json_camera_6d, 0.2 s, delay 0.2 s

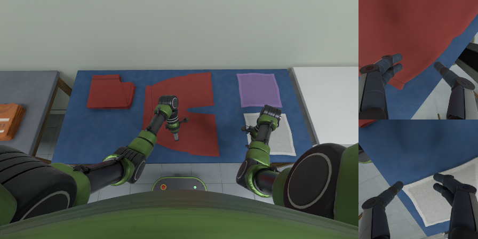R 397 113 977, -1 33 94, 30 -90 32, 62, tips 0 -40 145, 12 39 147, -12 39 147. L -31 74 982, 0 41 91, 29 87 -39, 65, tips 0 42 146, 12 -41 147, -12 -41 147. Base. Head 0 66. Camera 1814, 0 -40 -91
{"right": {"position": [0.397, 0.113, 0.977], "rotation": [-0.955, -0.283, 0.090, 0.297, -0.899, 0.322], "gripper": 0.062, "thumb": [0.000, -0.040, 0.145], "index": [0.012, 0.039, 0.147], "middle": [-0.012, 0.039, 0.147]}, "left": {"position": [-0.031, 0.074, 0.982], "rotation": [0.956, -0.267, 0.123, 0.293, 0.873, -0.389], "gripper": 0.065, "thumb": [0.000, 0.042, 0.146], "index": [0.012, -0.041, 0.147], "middle": [-0.012, -0.041, 0.147]}, "base": [0.000, 0.000, 0.000], "head": [0.001, 1.153]}

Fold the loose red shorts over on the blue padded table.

{"right": {"position": [0.382, 0.118, 0.978], "rotation": [-0.850, -0.505, 0.151, 0.527, -0.815, 0.242], "gripper": 0.041, "thumb": [0.000, -0.024, 0.143], "index": [0.012, 0.026, 0.145], "middle": [-0.012, 0.026, 0.145]}, "left": {"position": [-0.055, 0.068, 0.981], "rotation": [0.850, -0.479, 0.218, 0.527, 0.776, -0.347], "gripper": 0.050, "thumb": [0.000, 0.032, 0.145], "index": [0.012, -0.032, 0.146], "middle": [-0.012, -0.032, 0.146]}, "base": [0.000, 0.000, 0.000], "head": [-0.001, 1.154]}
